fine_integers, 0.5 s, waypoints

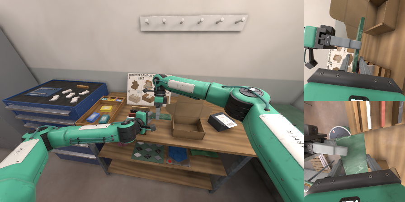R 609 48 172, -35 0 -94, 94 0 -35, 75. L 588 91 176, 88 -33 -33, -35 1 -94, 30. Base. Camera 144 15 593, 82 13 -56, 15 -99 0
60900,4806,17160,-20241,-20290,3639,7451,58840,9123,17636,-13313,17038,-13151,3023,0,0,0

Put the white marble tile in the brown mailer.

60912,2401,17336,-20250,-20297,3657,6455,58758,10596,17538,-13320,17020,-13174,3023,-2,-1,0
